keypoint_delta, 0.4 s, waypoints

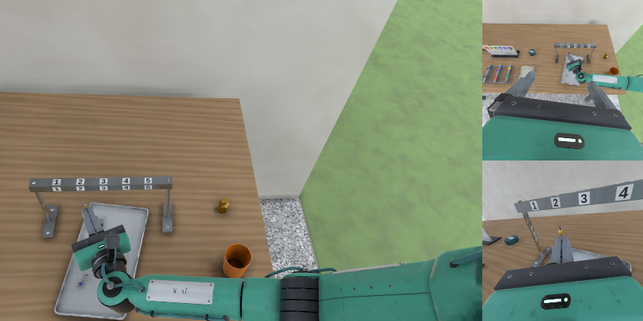R -222 812 462, -51 5 86, 86 0 51, 1. L -218 444 102, -12 63 77, 99 14 4, 110. Camera 902, 13 77 63, 99 -16 0

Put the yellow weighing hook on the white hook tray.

R520464477535594494529594486 L500500500500500500500499500
